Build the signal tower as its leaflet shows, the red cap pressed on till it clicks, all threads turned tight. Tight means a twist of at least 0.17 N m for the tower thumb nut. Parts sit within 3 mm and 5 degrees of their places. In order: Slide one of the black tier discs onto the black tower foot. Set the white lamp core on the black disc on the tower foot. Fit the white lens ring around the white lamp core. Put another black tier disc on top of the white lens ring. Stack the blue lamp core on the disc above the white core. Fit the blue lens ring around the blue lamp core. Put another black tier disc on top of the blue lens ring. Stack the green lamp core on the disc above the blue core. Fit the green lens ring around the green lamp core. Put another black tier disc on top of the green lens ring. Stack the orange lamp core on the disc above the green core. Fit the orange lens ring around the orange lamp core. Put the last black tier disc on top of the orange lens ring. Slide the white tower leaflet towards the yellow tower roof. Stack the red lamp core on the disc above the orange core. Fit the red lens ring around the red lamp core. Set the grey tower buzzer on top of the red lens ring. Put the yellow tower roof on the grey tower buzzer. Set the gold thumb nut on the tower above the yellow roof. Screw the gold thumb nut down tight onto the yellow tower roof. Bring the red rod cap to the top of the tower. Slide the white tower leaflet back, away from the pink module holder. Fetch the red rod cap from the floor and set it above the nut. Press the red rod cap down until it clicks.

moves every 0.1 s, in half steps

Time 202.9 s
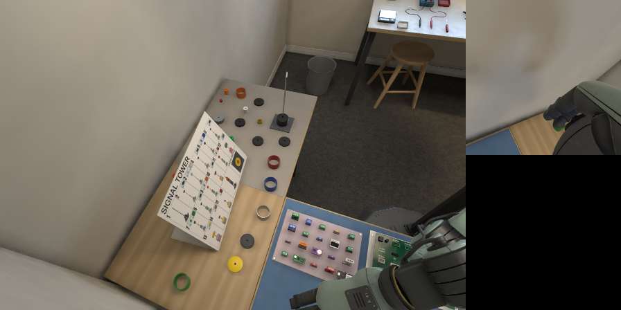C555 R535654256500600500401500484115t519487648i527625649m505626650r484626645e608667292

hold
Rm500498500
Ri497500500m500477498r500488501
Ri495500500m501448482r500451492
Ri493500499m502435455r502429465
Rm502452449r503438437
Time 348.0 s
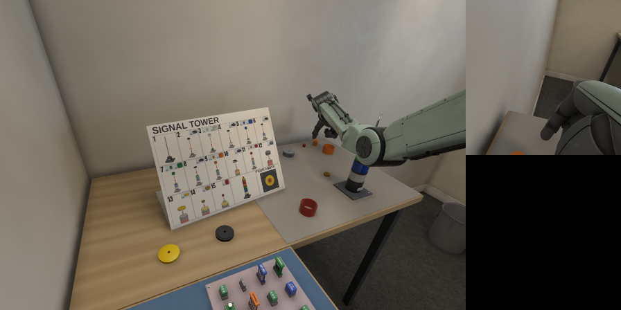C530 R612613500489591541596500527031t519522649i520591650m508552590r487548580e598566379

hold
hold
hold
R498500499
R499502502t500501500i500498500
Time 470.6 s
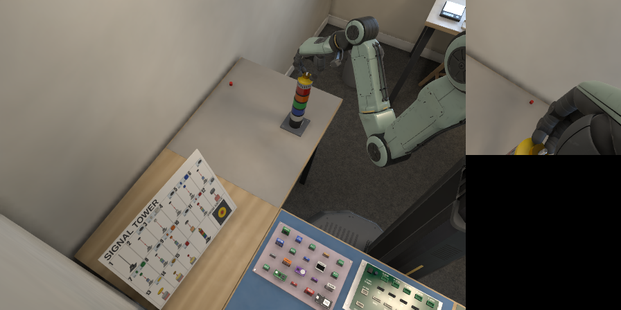C558 R562720467500600500423500563021t519536649i531577650m508576650r487548580e611714386

Rt500501500i500496500m500495500
Ri500495500m501500500
R500500500498498501500t501510497i500497499m500496498
Rt503526491i499491496m500489495r500501497
R499502498500500500500t505539484i497484494m499482492r500500496
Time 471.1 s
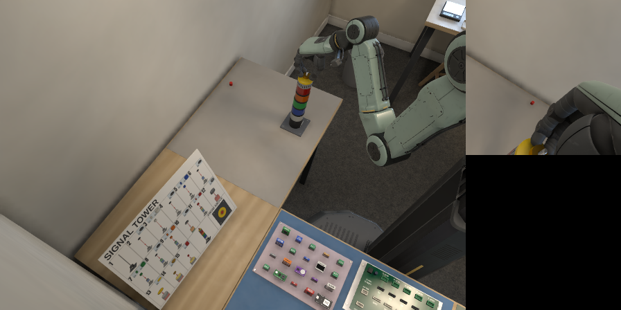C558 R562720467500600500422500563016t519538649i531574650m508573650r487548579e611714387

R499500498t504532488i498487495m499486493
R500500500500502500500t504534486i497485495m499484493r500500497
R498500501500504500500t505537484i497483494m498482492r500500497
R498500501500506500500t506540482i497482493m499481491r500500497
R498500501500508500500t506541481i497481493r500501497
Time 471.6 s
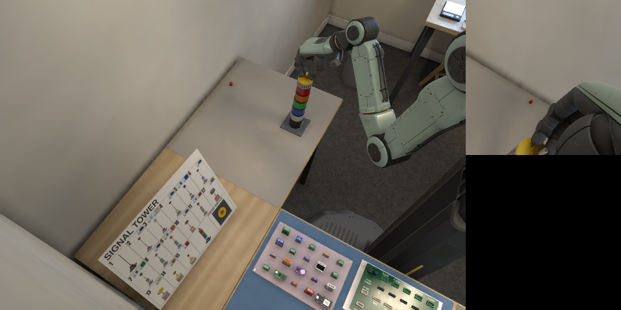C558 R562720467500600500424500565014t518540648i530573649m507572649r487549574e611714386

R498500501500518500500t507541481r500501497
R497500499500530500500r500501497
R499500498500536500500
R499500498500536500500m498480490r500501497
R500500500500534500500
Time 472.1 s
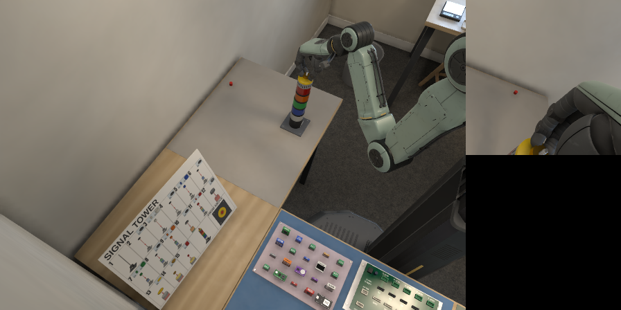C558 R562720467500600500443500582013t516540648i531571649m509574650r487550569e611714382

R500500500500534500500t509538483i497485494m498480491r500501498
R500500500499536498500t510532488i498489496m498484493r500501498
R500500500499536498500t511529489i498490496
R500500500500536500500t512533487i497488495m498482492r500501500
R501500502500536500500t513537484i497486494m498481491
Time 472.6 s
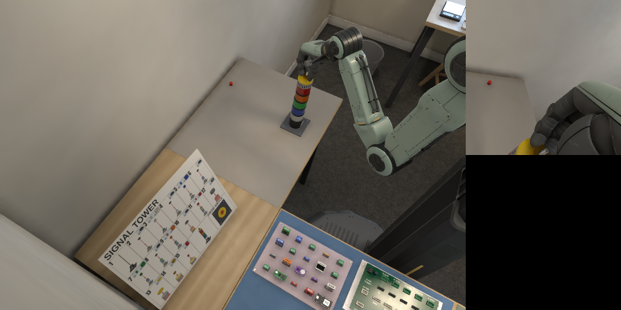C558 R562720467500600500474500596012t515541648i531571649m509573650r486551567e611715380

R501500502500534500500t513540481i496483493m498479489
R501500502500534500500
R501498502499536498500
R501498502499534498500t514540481
R501498502500522500500
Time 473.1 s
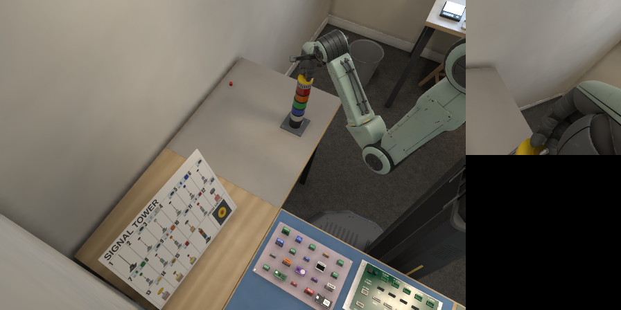C558 R561720467500600500505500600011t514541648i531571649m508573649r486552567e607714382

hold
hold
R503500501500496500500t513531487i497488495m499484492
R503500501500492500500t505511497i499496499m499494498
R503498501500492500500t499500500i500501500m500501500
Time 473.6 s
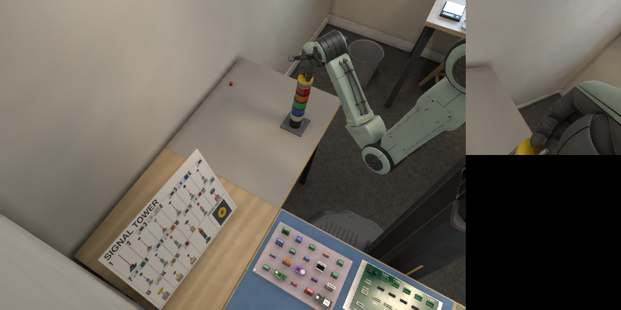C558 R562720467500600500506500600012t515541648i531571649m508573649r486552567e608714382

R501500502499492498500t499499500
R501500502499490498500m501501500
R503498501498492501500t500500499i500501500m500501500
R502486499500494500500t500499499i500503500m500503500
R500472500500498500500t502493500i499508500m500507500r500499503
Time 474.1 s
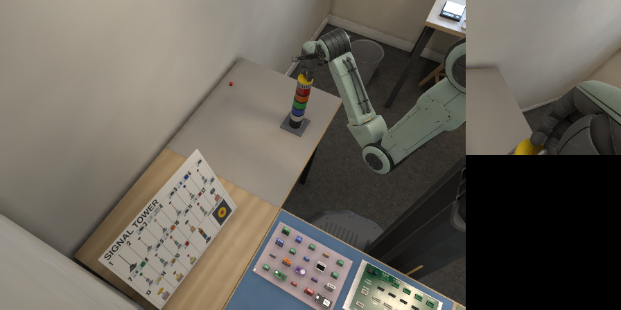C558 R562719467500600500499500600018t514538648i532574649m508575650r486552567e608714382

R500454500t504490500i499511500m500509500r500499506
R500446500t504492501i499508501m500506500r500499506
R500464500t503497500i500503500m500502500r500499507
Ri500499500r500499506
Rt501501500i500499500r500498505
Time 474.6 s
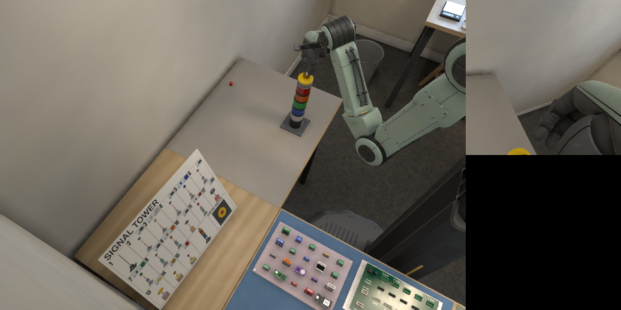C558 R562710467500600500499500600035t518529648i531583650m508583650r487550575e603713388

hold
Rt501500501
Rt501495502i499506502m499495498r500500501
Rt500483503i496520503m498481484
Rt500469501i493532501m498473464
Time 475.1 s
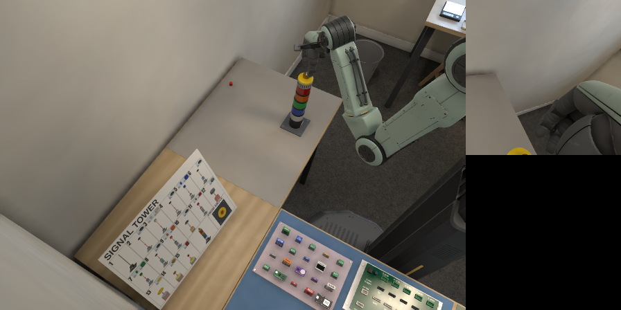C558 R562710467500600500499500600044t519520651i529596653m507570640r487549580e603713388

Rt500466498i494534497m500476451
Rt501473496i493523495m501490462
Ri495511497m501497480
Rm501498492
Rm500499494
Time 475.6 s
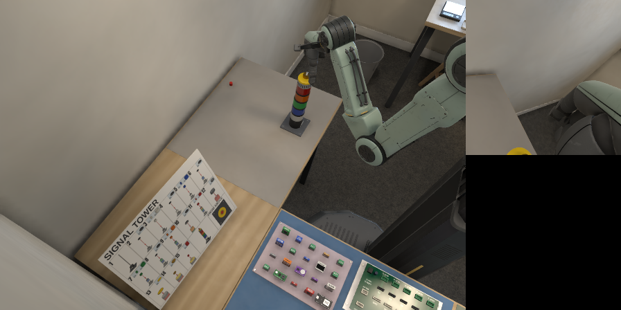C558 R562710467500600500499500600082t520488647i520625648m508552594r487549580e603713388

hold
Rt500504501m500501497
R488500509501500502500t500509501i500496501
R473502524501502502500t500512501i500493501
R456512541500504504500t500512500i500491501
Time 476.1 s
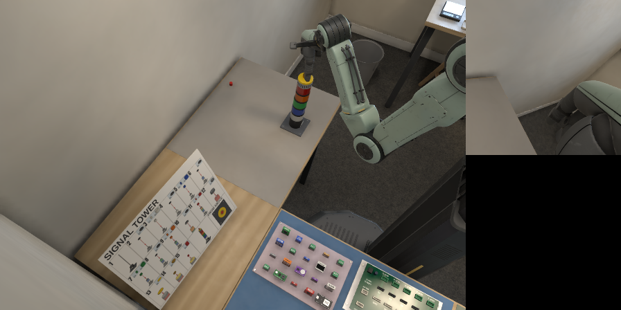C558 R559710469499600500499500600072t520496649i520621650m508553590r487549580e602712390

R441526553500506506500t500511500i500490500
R435538560500506506500t500511500i500490500
R433544560501508508500t499511500i499489500
R432544561502508510500t499512500i499490500
R430544562503508512500t500512500i500489500
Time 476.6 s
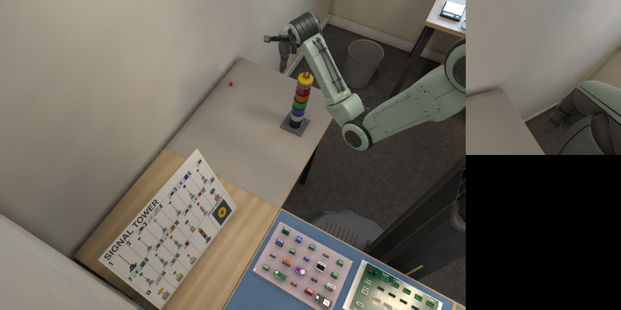C558 R540721487492600499506501600044t519514649i519603650m508553590r487549580e594709398

R430544562503510512500t500510500i500489500
R430544564503512512500t500509500i500489500
R430540564505512513500t500508500i500489500
R430538564505512513500t500498500i500499500
R430536564505512513500t501503500i501495500m500500498r500500499
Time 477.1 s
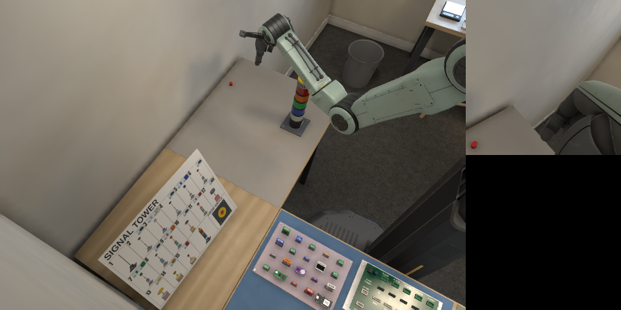C558 R520733504482598502517501599029t519524649i520590650m508553589r487549580e584702408

R429534566504510511500t500499500i500498500m500500501r500499500
R432532563504508509500t500504500i500495500m500500501
R438530556503508507500t500501500i500499500m500500501
R448532548503506507500t500506499i500495499m500500498r500501499
R459532538504504505500t500501500i500498500m501500500r500501500
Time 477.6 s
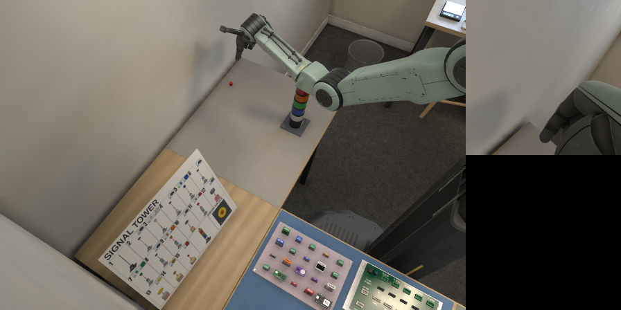C558 R504741519476597505523501597024t520527649i520587650m508552589r487548580e572690421

R473526524503502503500t500502500i500497500m501500500
R488512509t500499500i500501500m500500501
Rt500501500i500499500
Rt500499500i499500500
R500498500
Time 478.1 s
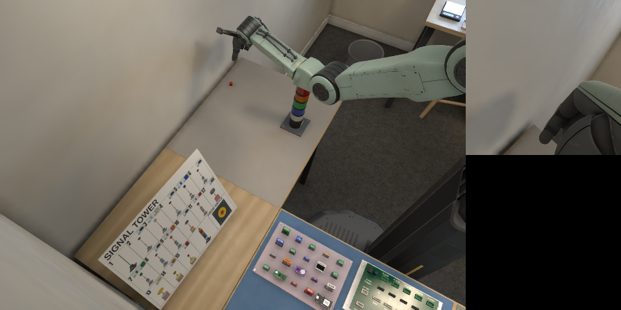C558 R501744522475597506524500597021t520528648i520585650m508552589r487549580e569686424

R498502501
R498512501e500512500
R500526500e500530500
R502540499e502542499
R500548500e500542500
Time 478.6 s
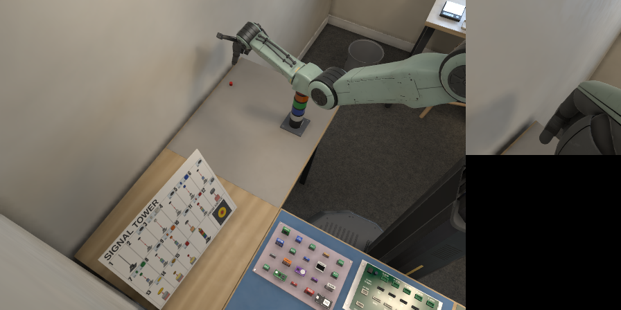C558 R501751522475597506524500597022t519528648i520585650m508552589r487549580e569691424

R500554500e500540500
R500544500e500540500
R500540500e500540500
R500540500e500540500
R500540500e500540500
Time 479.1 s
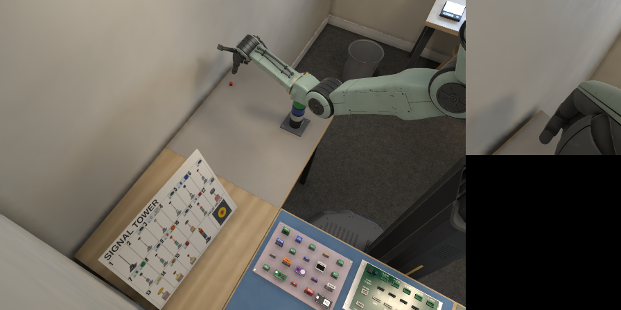C558 R501764522475597506524500597022t519528648i520585650m508552589r487549580e569702424

R500538500e500542500
R500540500e500542500
R500540500e500542500
R500538500e500542500
R500534500e502542499
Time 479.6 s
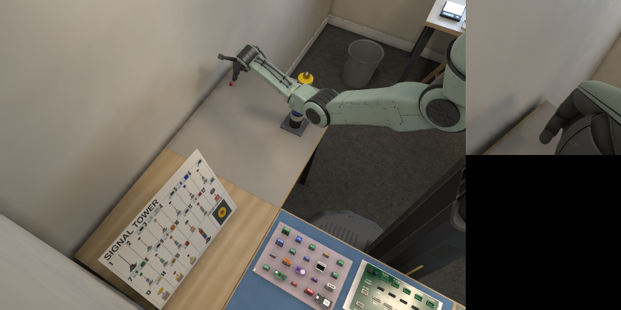C558 R500775522475597506524500597022t519528648i520585650m508552589r487549580e569714424

R500524500e502538499
hold
R500500500
hold
hold
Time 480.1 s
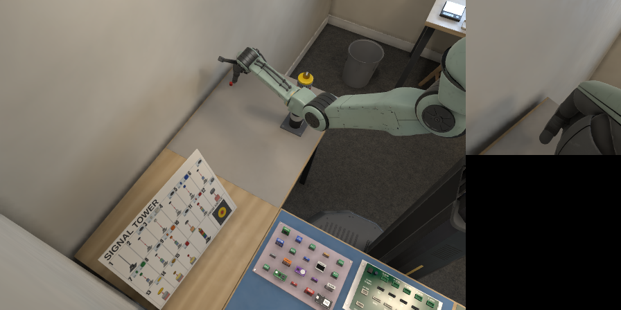C558 R501777522475597506524500597022t519528648i520585650m508552589r487549580e569719424

hold
R494518500t500501500i500499500
R486534503t500504500i501496500
R483540505
R484536504t500504500i500496500
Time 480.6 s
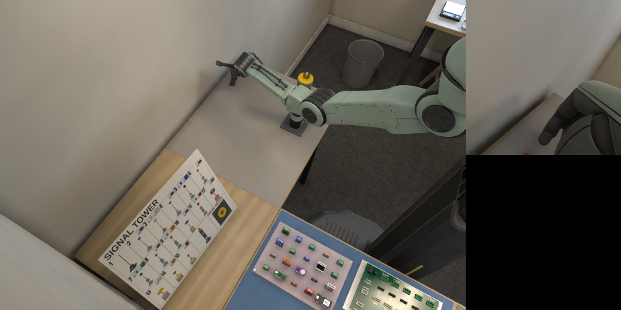C558 R498784523475597506524500597017t520531648i521582650m508552589r487549580e566715426

R486530503t500503500i500496500
R489522504t500501500i500498500
R492518501t500506499i501494499m500500498r500500498
R494514500t500501500i500499500m500500501r500499500
Rt500501500i500498500m500500501
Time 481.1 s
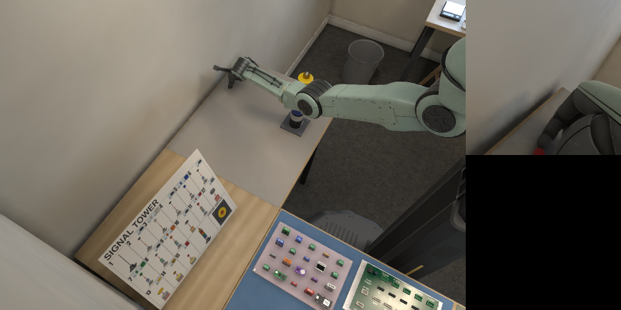C558 R495789523475597506524500597010t520535648i521577650m508552589r487548579e562709429

Rt500504499i500495499m500500498r500500498
Rt501509498i502490498m500500496r500500496
Rt500499501i500502501m500500501r500500501
Ri499504501
R501502502t499497501i499502501m500500503r500500503
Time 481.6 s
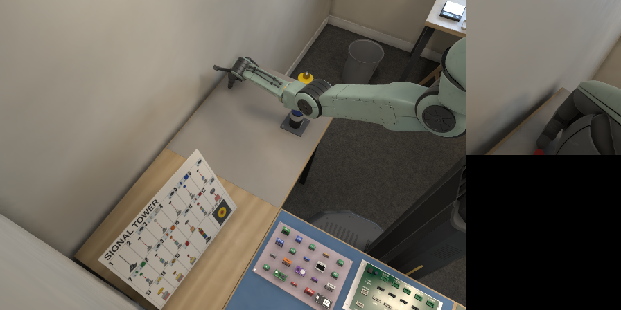C558 R495789523475597506524500597008t520537648i521576650m508552590r487548579e562709429

R501504502t500505499i500494499m500500498r500501498
Rt501510497i502489497m500499496r500500496
hold
Rt500507498i501493498m500500496r500500497
Rt500505499i500495499m500500496r500500497
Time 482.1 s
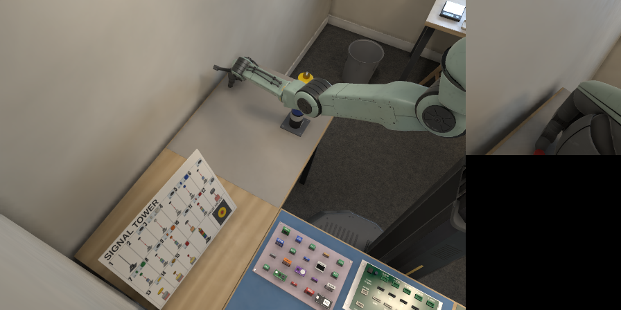C558 R495789524475597506524500597001t520541647i522570649m508552585r487548575e562708430

Rt500506499m500500496r500500497
Rm500500496r500501497
Rt500507499i501493498m500500496r500501497
Rm500500496r500501497
R500496500
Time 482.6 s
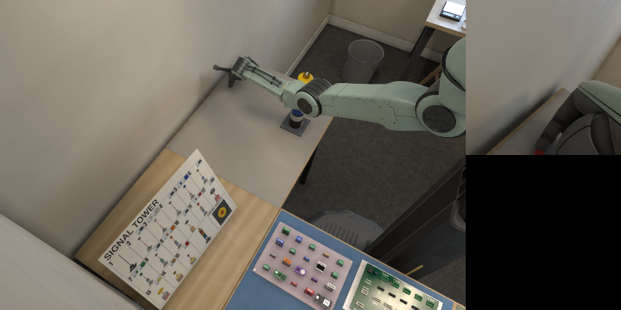C558 R495789524475597506524500597001t520541648i522570649m508552579r487549570e562708430

R500486500t500508498i501492498m500501497r500501497
R500474500
R500468500
R500478500m500501499r500502499
hold
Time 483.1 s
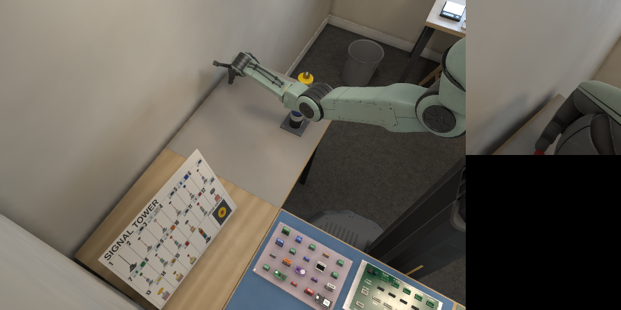C558 R495784523475597506524500597001t519541648i521570650m508553576r487551567e563711428

hold
hold
R500498500
R500490500t502509498e500492500
R500478500e500478500
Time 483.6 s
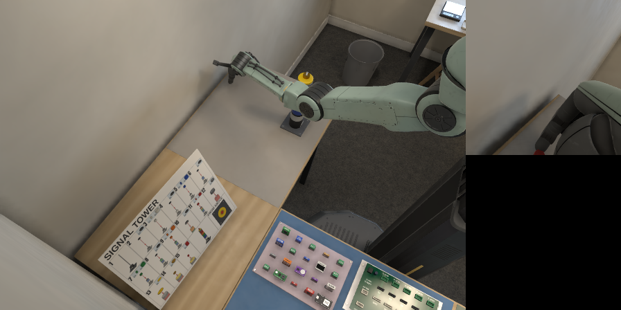C558 R495782524475597506524500597001t519541648i521570650m508554576r487552567e564711428

R500464500e500466500
R499454498e501462497
R501448497e503462497
R500452500e502460499
R501460502e501460502
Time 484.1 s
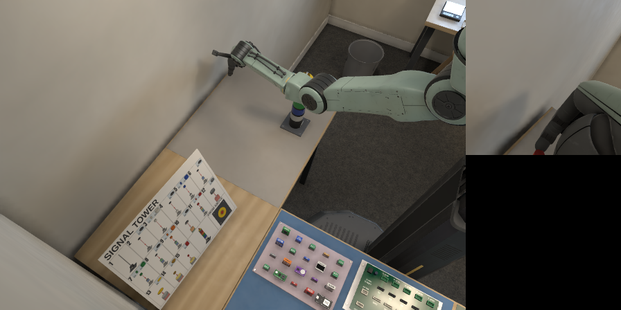C558 R495769523475597506524500597001t520541648i521570650m508554576r487552567e564701427

R500464500e500460500
R500460500e500460500
R500460500e500458500
R500460500e500458500
R500460500e500458500
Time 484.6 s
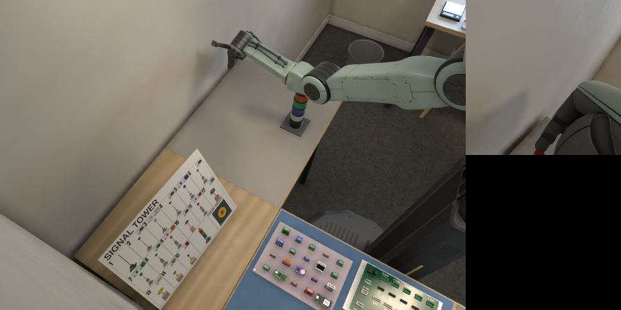C558 R495759524475597506524500597001t520541648i521570650m508554576r487552567e564690427

R500462500e500458500
R500470500e499456503
R500482500e499468503
hold
hold
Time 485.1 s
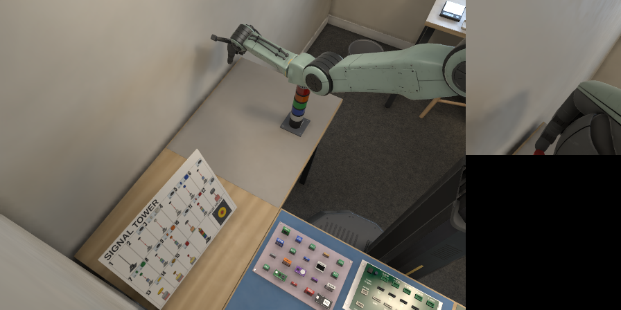C558 R495753524475597506524500597001t520541648i521570650m508554576r487552567e563681428

hold
hold
hold
R512484491
R522470480
R534468472
